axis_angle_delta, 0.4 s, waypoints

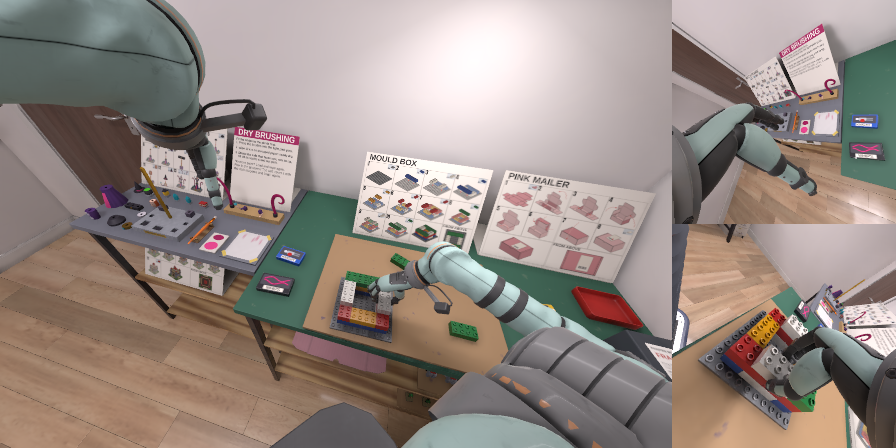R 295 -333 64, 0 0 -100, 69 72 0, 25, tips 12 19 104, 16 57 105, 3 57 104. L 473 -43 397, 0 0 -100, -100 0 0, 81, tips 13 10 103, 18 -89 104, 3 -90 105. Base. Camera 116 -45 600, 62 -41 -67, -52 -85 5

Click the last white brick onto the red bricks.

right position: 0.1 0.0 -0.2; rotation: -0.16 0.46 0.87 0.6; gripper: 2.6; thumb: 0.0 -0.1 0.0; index: 0.0 0.1 0.0; middle: 0.0 0.1 0.0
left position: 0.2 -0.1 0.0; rotation: 0.11 0.98 -0.19 0.1
base: 0.0 0.0 0.0
